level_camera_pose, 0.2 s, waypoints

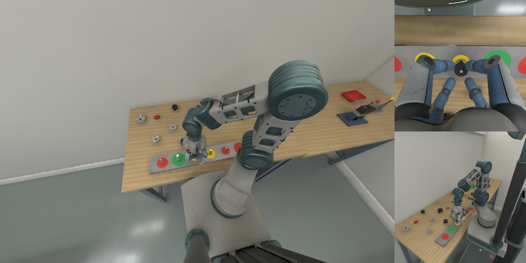R -11 627 291, 0 100 0, -84 0 54, 36, tips 0 -28 157, 27 0 157, 0 27 157, -27 0 157. Base. Head -12 56. Camera 688, 0 83 56, 100 0 0
R497657323500600500416500554036t500500500i500500500m500500500r500500500 B500500500 E500500

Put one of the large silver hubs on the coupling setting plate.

R503647326500600500417500556064t500486501i515500501m500515501r485500501 E501499
